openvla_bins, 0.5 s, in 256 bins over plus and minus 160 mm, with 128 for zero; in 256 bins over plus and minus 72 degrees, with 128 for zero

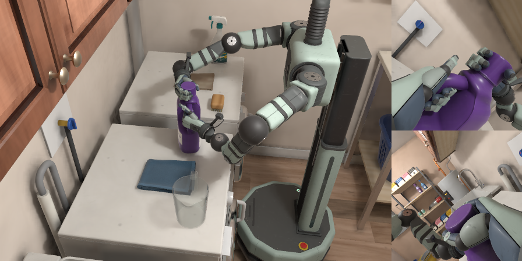R -9 -148 1423, 70 45 -56, -72 44 -54, 25, tips 14 19 102, 17 60 103, 1 53 103, -11 57 101. L -26 -92 1480, -11 -74 67, 99 -4 12, 0, tips 56 -80 67, 18 -29 56, 5 -27 49, -10 -26 46. Camera 1068, 0 -77 -64

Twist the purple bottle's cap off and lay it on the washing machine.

129 125 132 129 113 116 30 127 128 128 128 128 128 128 128 128 128 128 128 128 128 128 128 128 128 0 128 128 128 128 128 128 128 128 128 128 128 128
